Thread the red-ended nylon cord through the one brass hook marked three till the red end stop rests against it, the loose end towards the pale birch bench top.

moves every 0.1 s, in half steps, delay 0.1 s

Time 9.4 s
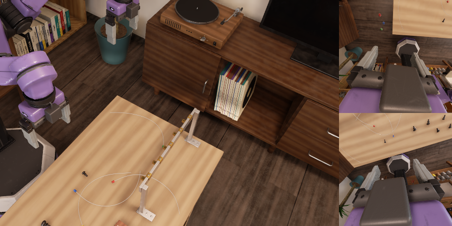C552 R446689373500600500441500420094e370664390 L486677463500600500440500420094e435653522

hold
B504500501
B516500504
B531500507
B544500510
B553501512
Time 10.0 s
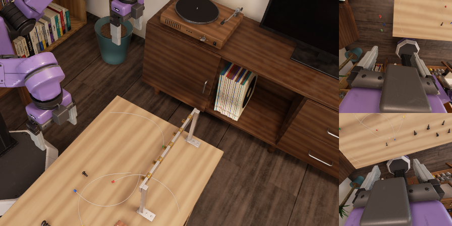C552 R454688370501600500442500419094e376664387 L492676460501600500441500419094e440653519

B559501514
B560501513
B555501512
B546500511
B534500507
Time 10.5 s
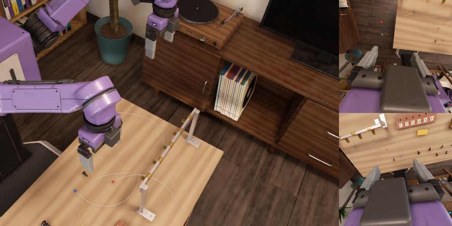C552 R484689358500600500446500416094e404664372 L518677450500600500446500416094e461653507

B519500504
hold
hold
hold
hold
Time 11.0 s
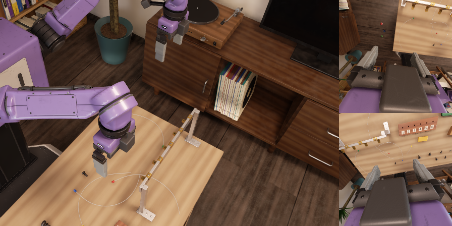C552 R490689356500600500446500416094e412664367 L522676449500600500446500416094e468653504

hold
hold
hold
hold
R496518512500490500460 L504508488497506499460
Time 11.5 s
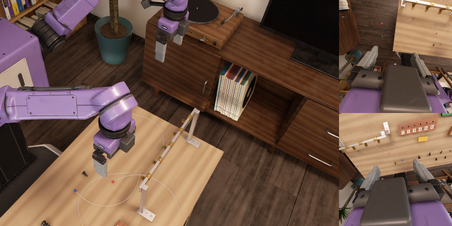C552 R490689356500600500446500416094e412664367 L523677448500600500446500416094e468653503

R495538521500480500460 L510520475495514498460
R490560531500470500460 L514532461492522494460
R488570538500462500462 L516538454491526493464
R487578541500458500500 L518540449489528493500
R488582538500458500500 L520542448489528493500
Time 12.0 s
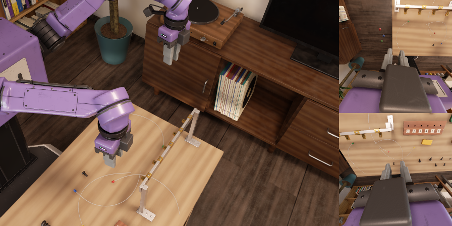C552 R488700362500600500464500407027e406655368 L525682441503600495435498424020e471657503

R489582536500458500500 L519542447489528493500
R489582536500458500500 L519542447488528491500
R490582531500458500500 L518540447488528491500e526532489
R491582529502458499500 L518540447488530491500
R492582526502458499500 L518540447489530493500
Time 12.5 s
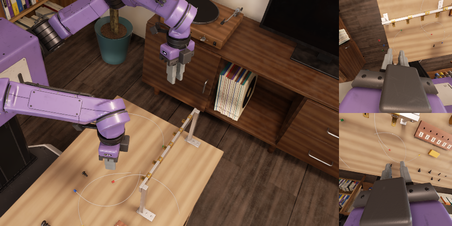C552 R486718369500600499496499400027e403652369 L530691430506599486420497440020e477663500

R493582524500458500500 L519542447489528493500
R492582520500458500500 L518542447489528493500
R493582517500458500500 L518540447488528491500
R495584515500458500500 L518540447488528491500
R496584512499460498500 L518540447488528491500
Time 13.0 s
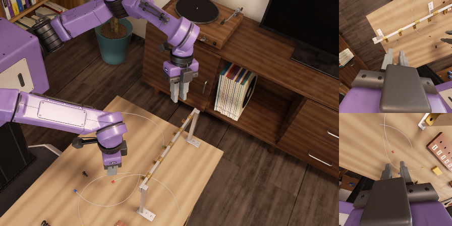C552 R485737374499600500528500404027e405655367 L534701418507597477409497459020e481669496

R497582510499464498500 L517540445489528493500
R498578507500472500500 L516540448489528493500
R499566504500484500500 L514534455489526493500
R499554503 L512528466492520494500e514526485
R498532501 L508516480
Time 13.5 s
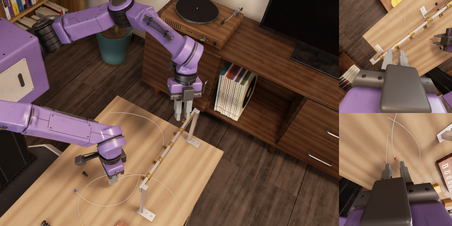C552 R484755376500600500549500413027e410662365 L538710406506594467402500481020e485675490

L503506490497504499500
hold
hold
hold
R502500499500500500491
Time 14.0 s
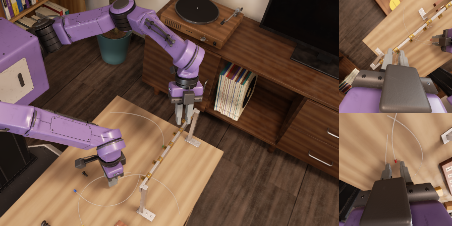C552 R484757376500600500549500413027e411662365 L538711405506594466401500483020e486676489

R502504499
R502508499
R503512497
R503512497
R502514499
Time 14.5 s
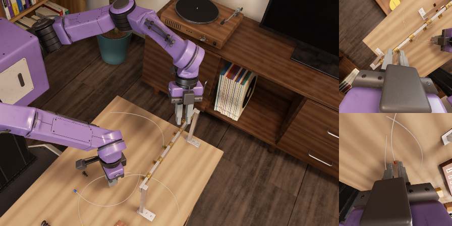C552 R485759375500600500549500413018e412664365 L538711405506594466402500483020e486676489

R500512500
R500514500
R500512500
R500514500e503510490
R500512500e503508490
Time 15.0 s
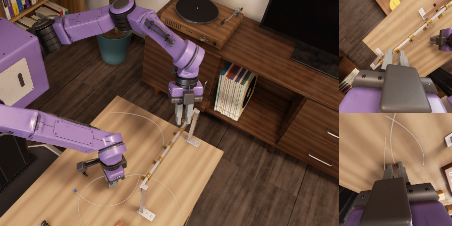C552 R485762375500600499549500413018e413665365 L538711405506594466402500483020e486676489

R500514500e502508493
R500500500
hold
hold
hold
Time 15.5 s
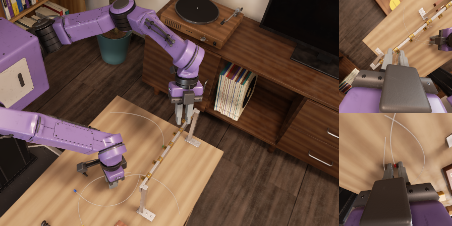C552 R485763375500600500549500413018e413666364 L538711405506594466402500483020e486676489

hold
hold
R500500500500500500483
hold
hold
hold
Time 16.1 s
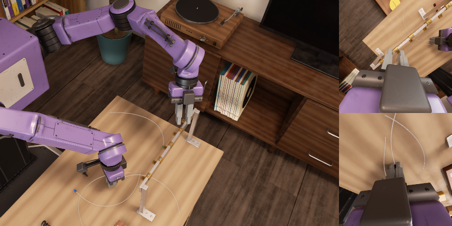C552 R485763375500600500549500413006e413666364 L538711405506594466402500483020e486676489

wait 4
R482482510500504500500
R464464523502506499500
R451446536513510500500
R447440542524510502500
R454438544535510505500
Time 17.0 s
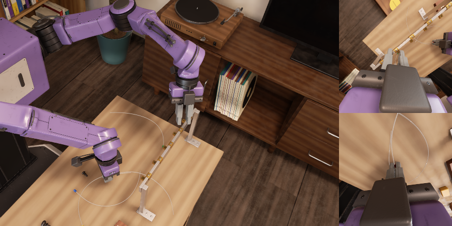C552 R479756380501600503545503411006e406657363 L538711405506594466402500483020e486676489

R460440542540510505500
R467436545542514504500
R468430549540518501500
R474426554540522499500
R478426552539524497500
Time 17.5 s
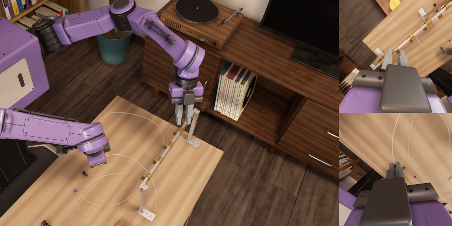C552 R471742390501595532535529411006e396652351 L538711405506594466402500483020e486676489

R485428554537526496500
R489430553536526494500
R494430551535526490500
R498432549534528488500
R502434548533528486500
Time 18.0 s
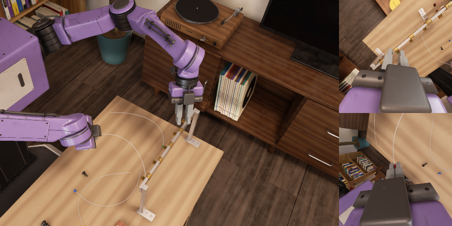C552 R468726401515582555520551417006e385649344 L538711405506594466402500483020e486676489

R505436549533528484500
R507438550531526481500
R509440550529526479500
R513444549528526477500
R517444547527524476500
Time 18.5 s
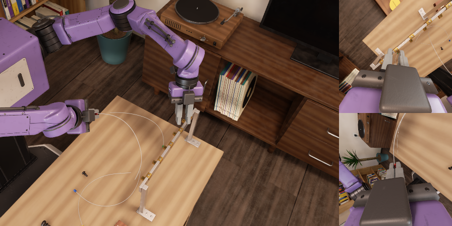C552 R469714411535566566512567426006e379648340 L538711405506594466402500483020e486676489

R519448548527524474500
R521452548526522472500
R523456547525522470500
R525458546525520468500
R527462546524516466500
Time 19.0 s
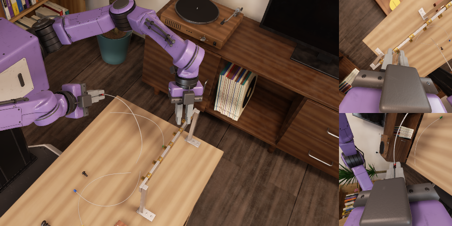C552 R473702422559543568514578439006e379651335 L538711405506594466402500483020e486676489

R529466545524514464500
R530474544521510463500
R532478542520508461500
R528484537517506464500
R521490529515502471500
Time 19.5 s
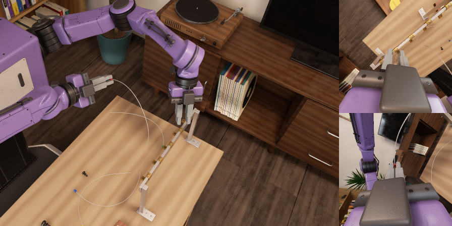C552 R480695433574511566532581451006e395673329 L538711405506594466402500483020e486676489

R512496517509500482500
hold
R501500502
hold
hold
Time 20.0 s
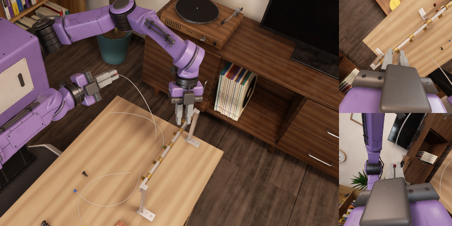C552 R483694436575500566540580455006e399680329 L538711405506594466402500483020e486676489

hold
hold
hold
hold
hold
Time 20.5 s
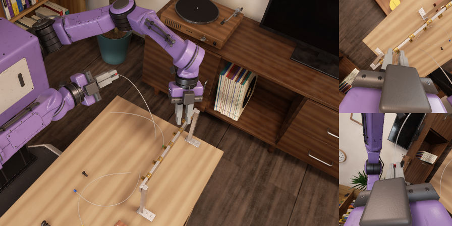C552 R483694436575500566540580455006e399680329 L538711405506594466402500483020e486676489

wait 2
R506500500 L511502488500490500500
R512500498 L524506477500480500500
R520500497 L535514462500470500500
R525500493 L542518458500464500500
R528498495 L540526458500464500500
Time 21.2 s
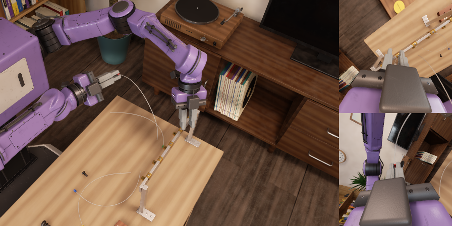C552 R486694436575500566540580455006e400681329 L543713399511594468405500468020e486676482

R528498495 L535532467499466498500
R526498495 L525542474499472498500
R526500495 L519550483499478498500
R517502494 L514558487500482500500
R510504492 L511558490500484500500e508524493
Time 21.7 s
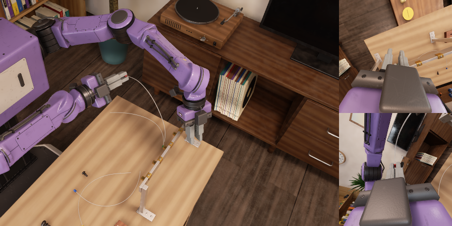C552 R492694435575500566540580455006e402683330 L549722394517594471414500449020e486678474

R502504493 L507552491500486500500
R498504494 L506540494499488498500
L503524497
L502510499
hold
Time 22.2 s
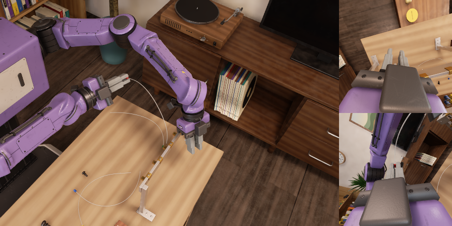C552 R492695433575500566540580455006e401684330 L551730392520594472418500442020e487681473

R500500500
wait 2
R499502498
R497504497
R496506495
R498506494
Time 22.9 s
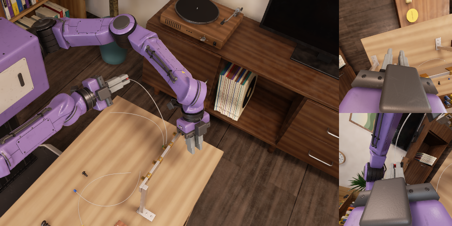C552 R491695433575500566540580455006e401684329 L551730393520594472418500442020e487681473

R498504494
R498504494
R498504494
R500506494
R501506496
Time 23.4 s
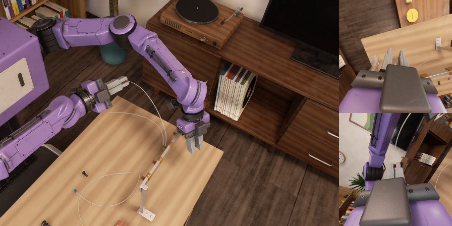C552 R491696432575500566540580455006e401685328 L551730393520594472418500442020e487681473

R499506496
R499506496
R497506499
R497508503
R494510508
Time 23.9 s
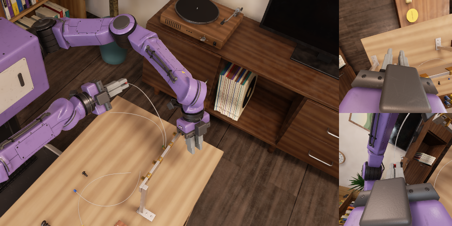C552 R491698431575500566540580455006e400687328 L551730392520594472418500442020e487681473

R491510512
R492510513
R498512505
R504516499
R507516491
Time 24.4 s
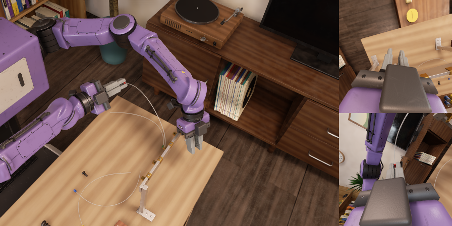C552 R490701433575500566540580455006e401689328 L551730393520594472418500442020e487681473

R507516491
R504510494
hold
hold
hold
R506498494506500506500 L503484508
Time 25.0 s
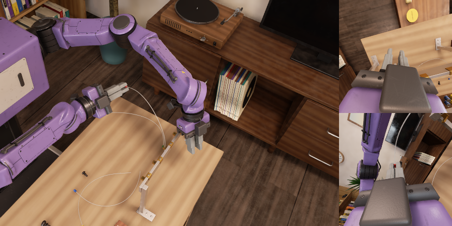C552 R491703432575500566540580455006e402691328 L551730393520594472418500442020e487681473

R511496490515500512500 L507466514
R517490483524502519500 L512446523
R519484483527502522500 L512438530
R524480479530504525500 L512436534
R528478477533504527500 L510440541
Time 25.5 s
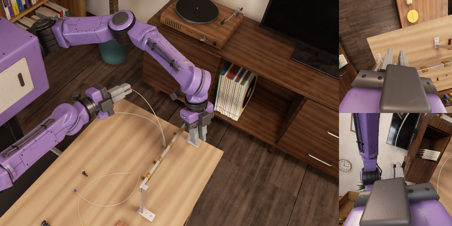C552 R494701429576500565529590466006e401693327 L553721397520594472418500442020e487679475

R530480477533506529500 L509452550
R532482476535506528500 L507460557
R533484478535508528500 L504472566e500494553
R534486475535508528500 L502478571e502500559
R534488475535510528500 L501484576
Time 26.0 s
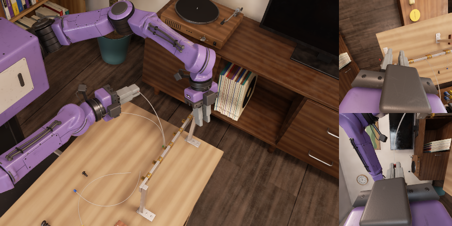C552 R502697423579500561505600494006e402694327 L554711411520594472418500442020e486675485

R536488475535510526500 L500484574
R536494475536512525500 L500488566501500502500
R535496473536512524500 L499490551
R534498471536514524500 L500496530
R532500472536514524500 L498498513
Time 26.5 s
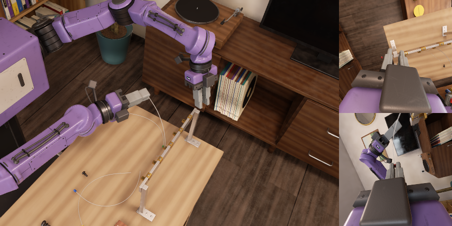C552 R510695417584500554486597522006e404697329 L554709424520594472418500442020e484675496

R532502470538516523500
R532504470537516521500
R531508468537518521500 L500500500
R530510470538518518500
R527512469538520517500
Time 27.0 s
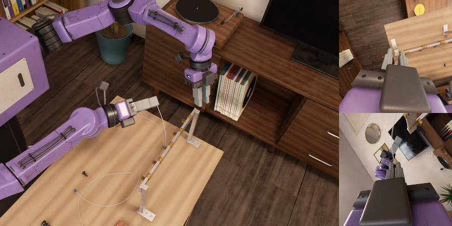C552 R517696411590501543475583550006e406702331 L554709424520594472418500442020e484675496

R525514470538520517500
R523518469537522515500
R521522469537522515500
R520524472536524513500
R520526472536526511500
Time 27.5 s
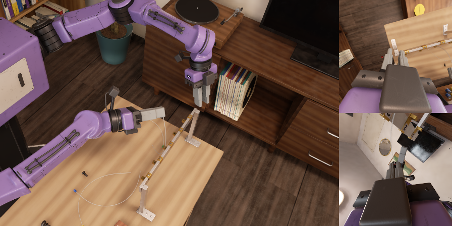C552 R523700404596501528477561575006e407713334 L554709424520594472418500442020e484675496

R515528471537528508500
R513530472537528508500e506560530
R510530473536528506500
R508530476535528505500
R505532477535530503500
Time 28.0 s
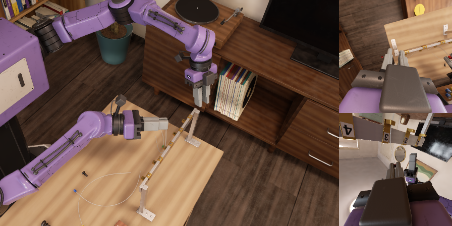C552 R526707398600503508491536593006e409725340 L554709424519594472418500442020e484675496

R503534480533532503500
R502534480532532501500
R502536482530532502500
R499542485532526500500
R498546488529516498500
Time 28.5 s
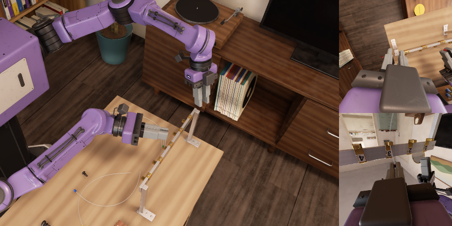C552 R526715394599505486513512598006e410733348 L554709424520594472418500442020e484675496

R499544490522508497500
R497536492516502497500
R499528496
R499520498
R500512500
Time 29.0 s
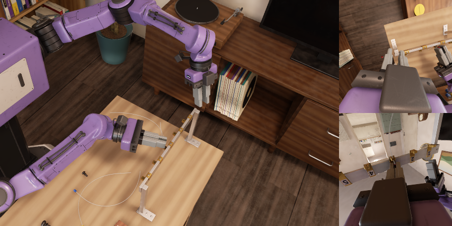C552 R526722392598505483517500599006e408738349 L554709424519594472418500442020e484675496

hold
hold
R500502500501500502500
hold
hold
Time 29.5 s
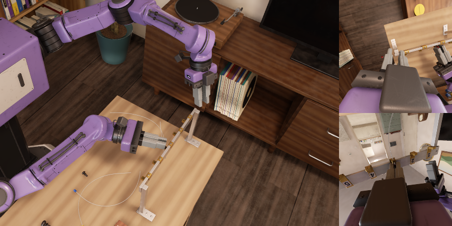C552 R526724392598505483517500599006e408738349 L554709424519594472418500442020e484675496

hold
hold
R499500503500500500510
R499500503500500500507
hold
hold
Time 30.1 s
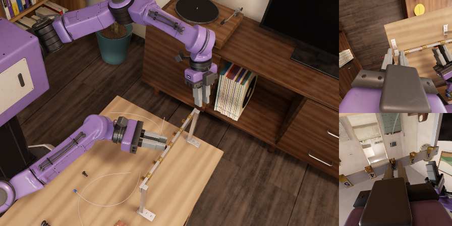C552 R526724392598505483517500599013e408738350 L554709424519594472418500442020e484675496

R497500499
R492498501
R480496503500500500540
R462490507500500500540e485510486
R443486507500500500540e478514480
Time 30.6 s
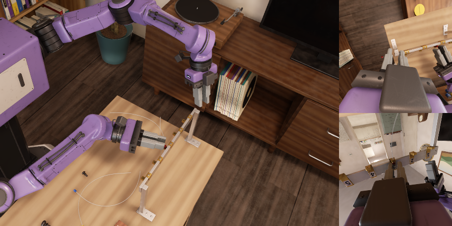C552 R524723393598505483517500599027e407739348 L554709424519594472418500442020e484675496

R427480511500500500513
R418478514
R426478513
R440482510
R465490504
